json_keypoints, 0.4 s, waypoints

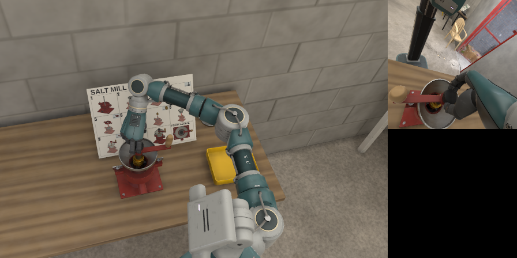R 569 -106 1009, 1 1 -100, -68 73 0, 31, tips 15 23 124, 24 69 125, 6 70 126, -10 43 56, -22 42 51. Base. Camera -87 302 2153, 42 -43 -80, -61 -78 10
{"arm": {"points": [567.6, -107.3, 1128.6, 586.4, -125.2, 1008.6, 551.4, -87.7, 1008.5], "thumb": [15.5, 23.1, 124.2], "index": [23.8, 69.1, 125.4], "middle": [6.0, 69.9, 125.6], "ring": [-10.0, 43.2, 55.9], "little": [-22.0, 42.1, 50.6]}, "base": [0.0, 0.0, 0.000]}

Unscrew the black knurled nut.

{"arm": {"points": [568.6, -106.6, 1128.4, 586.9, -128.7, 1008.6, 553.2, -84.4, 1008.2], "thumb": [16.0, 20.5, 124.3], "index": [24.1, 71.5, 125.6], "middle": [6.0, 72.7, 125.8], "ring": [-10.2, 42.8, 55.8], "little": [-21.5, 41.7, 51.0]}}
